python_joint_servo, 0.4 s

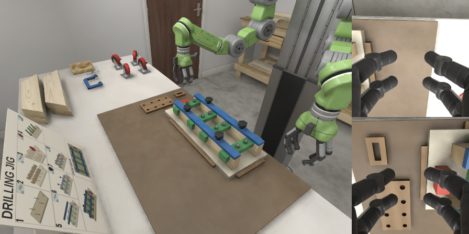R joints 9 -11 65 64 107 163 8, 489 -257 1001, 1 1 -100, -1 100 1, 34, tips 18 -25 146, 18 25 147, -18 25 146, -18 -25 146. L joints 24 -21 89 43 57 -143 -57, 454 361 1011, 0 0 -100, 0 100 0, 32, tips 18 24 147, 18 -24 147, -18 -24 147, -18 25 146. Torso joints 789. Base. Camera 997 521 1481, -40 -68 -61, -85 52 -1
right.servo_j([0.150, -0.196, 1.138, 1.121, 1.869, 2.847, 0.138])
right.gripper.move(0.034)
right.move_thumb(0.018, -0.025, 0.146)
right.move_index(0.018, 0.025, 0.147)
right.move_middle(-0.018, 0.025, 0.146)
right.move_ring(-0.018, -0.025, 0.146)
left.servo_j([0.415, -0.375, 1.560, 0.750, 0.989, -2.504, -0.996])
left.gripper.move(0.032)
left.move_thumb(0.018, 0.024, 0.147)
left.move_index(0.018, -0.024, 0.147)
left.move_middle(-0.018, -0.024, 0.147)
left.move_ring(-0.018, 0.025, 0.146)
torso.move(0.789)
base.move(0.000, 0.000, 0.000)

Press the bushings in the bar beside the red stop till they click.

right.servo_j([0.314, -0.239, 1.246, 1.050, 1.868, 2.839, -0.022])
right.gripper.move(0.033)
right.move_middle(-0.018, 0.025, 0.147)
right.move_ring(-0.018, -0.024, 0.146)
left.servo_j([0.415, -0.374, 1.559, 0.750, 0.988, -2.503, -0.996])
left.move_thumb(0.018, 0.025, 0.147)
